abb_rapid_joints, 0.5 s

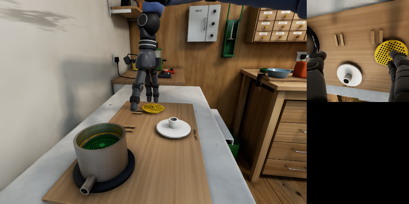R joints -29 109 24 120 -64 14 -103, 611 -504 83, 13 18 -98, -55 -80 -22, 152, tips 0 -92 177, 15 90 178, -15 91 178. Torso joints 617. Camera 723 3 287, -25 -89 -37, -96 28 -1
MoveAbsJ [-28.8,108.7,23.9,119.6,-64.1,13.9,-103.5], vmax, fine, tool0;
g_MoveTo 152.3;
Set_thumb [0.0,-91.9,176.6];
Set_index [15.2,90.3,178.1];
Set_middle [-15.2,90.7,178.3];
Set_torso [616.6];

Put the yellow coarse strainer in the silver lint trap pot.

MoveAbsJ [-27.3,106.9,23.1,120.6,-64.9,11.9,-103.6], vmax, fine, tool0;
Set_thumb [0.0,-91.8,176.7];
Set_index [15.2,90.7,178.1];
Set_middle [-15.2,91.4,178.4];
